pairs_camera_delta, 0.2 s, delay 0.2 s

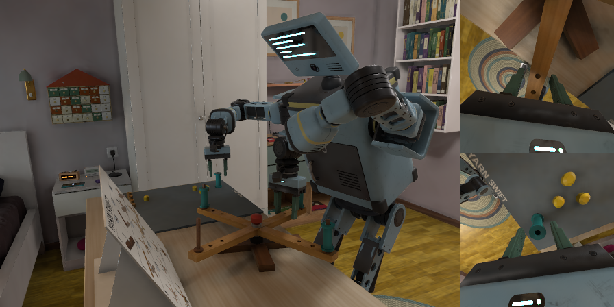R -54 89 1510, 3 97 23, -99 6 -9, 52. L 176 187 1079, -1 99 17, -73 -12 68, 52. Base. Camera 482, -3 -98 -22

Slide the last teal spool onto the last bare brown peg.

R: position x=+0 y=+1 z=+0 rotation rx=+0.0 ry=+0.0 rz=+0.1 | L: position x=+0 y=+9 z=+2 rotation rx=+0.0 ry=+0.0 rz=+0.1
